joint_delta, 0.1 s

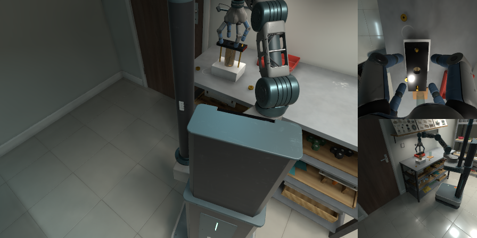R joints 33 -62 35 52 -3 93 93, 602 139 1071, 0 0 -100, 49 -87 0, 96, tips 0 -58 157, 57 0 157, 0 56 157, -57 0 157. Torso joints 577. Base. Camera -452 12 1564, 63 28 -73, 36 -93 -5

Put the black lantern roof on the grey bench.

R549449531488465480536496t500499500i502500500m500502500r498500500 B500500500
